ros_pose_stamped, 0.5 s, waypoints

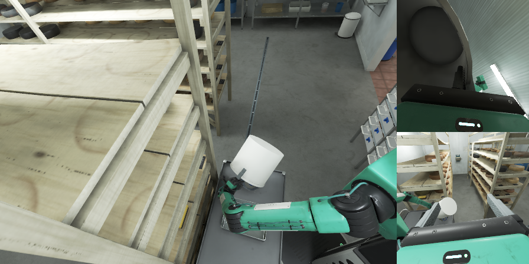R 268 -326 1664, 76 62 -19, 64 -75 16, 110. L 506 335 1131, 12 -74 66, -11 65 75, 3. Camera 96 680 2190, 60 -18 -78, -45 -88 -14
right_pose: {position: {x: 0.2682, y: -0.3256, z: 1.6637}, orientation: {x: -0.705, y: -0.315, z: -0.614, w: 0.163}}
right_gripper: {position: 0.1100}
left_pose: {position: {x: 0.5065, y: 0.3347, z: 1.1314}, orientation: {x: 0.411, y: 0.031, z: 0.076, w: 0.908}}
left_gripper: {position: 0.0027}

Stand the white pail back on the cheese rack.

right_pose: {position: {x: 0.2679, y: -0.3255, z: 1.6638}, orientation: {x: -0.705, y: -0.315, z: -0.614, w: 0.163}}
left_pose: {position: {x: 0.5092, y: 0.3060, z: 1.1630}, orientation: {x: 0.522, y: -0.007, z: 0.000, w: 0.853}}
left_gripper: {position: 0.0000}
